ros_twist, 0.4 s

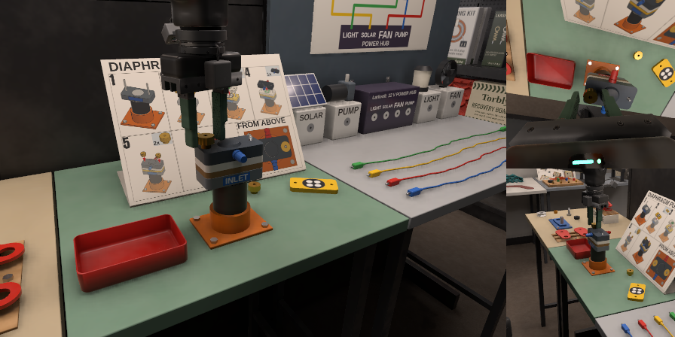R 251 556 177, 0 0 -100, 89 -45 0, 42. Camera -204 329 340, 87 29 -40, 32 -95 1

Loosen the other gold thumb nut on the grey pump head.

twist: {linear: {x: 0.001, y: -0.001, z: 0.000}, angular: {x: 0.00, y: 0.00, z: 0.00}}
gripper: {position: 0.002}
